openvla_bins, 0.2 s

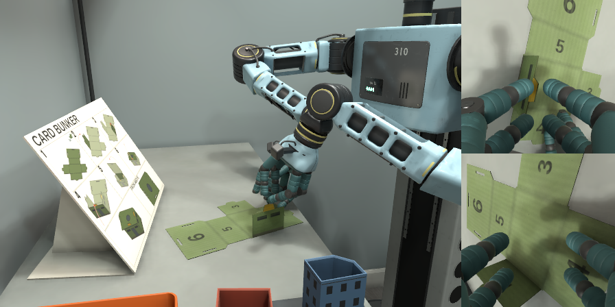R 93 103 871, -54 84 -11, 56 45 70, 48, tips 19 -33 131, 19 32 132, -19 32 131, -19 -31 131. L 93 82 766, -40 80 44, -60 -59 54, 7, tips 19 12 131, 19 -12 131, -19 -12 131, -19 12 131. Base. Camera 1204, -2 -96 -29

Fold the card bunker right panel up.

119 124 136 140 104 121 112 128 128 128 128 128 128 128 128 128 128 128 128 141 127 133 133 103 127 12 128 128 128 128 130 127 128 129 128 128 126 127 128 128 128
